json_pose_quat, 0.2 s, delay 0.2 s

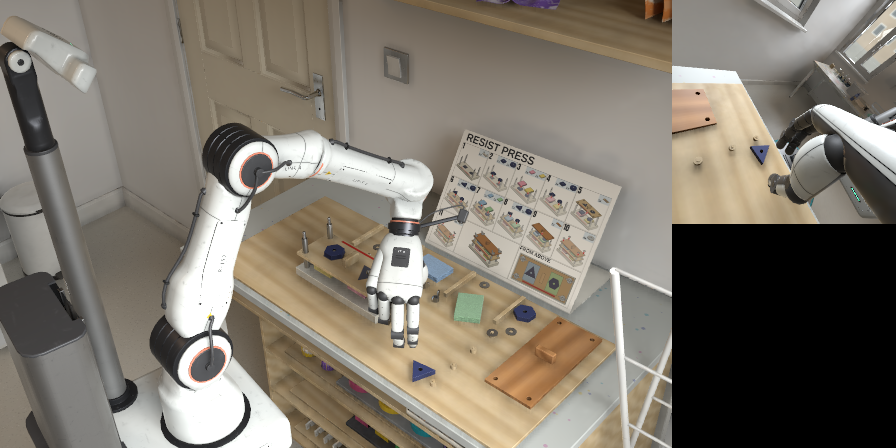R 487 -87 101, 0 0 -100, -74 -67 0, 48, tips 21 32 176, 34 101 178, 9 102 178, -14 57 94, -31 56 84. Base. Camera -289 -1033 1185, 45 69 -56, 82 -58 -5
{"arm": {"position": [0.487, -0.087, 0.101], "rotation": [0.002, -0.913, 0.407, 0.000], "gripper": 0.048, "thumb": [0.021, 0.032, 0.176], "index": [0.034, 0.101, 0.178], "middle": [0.009, 0.102, 0.178], "ring": [-0.014, 0.057, 0.094], "little": [-0.031, 0.056, 0.084]}, "base": [0.000, 0.000, 0.000]}

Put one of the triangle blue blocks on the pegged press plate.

{"arm": {"position": [0.481, -0.130, 0.069], "rotation": [0.002, -0.826, 0.564, 0.001], "gripper": 0.049, "middle": [0.009, 0.101, 0.178], "little": [-0.030, 0.056, 0.085]}}
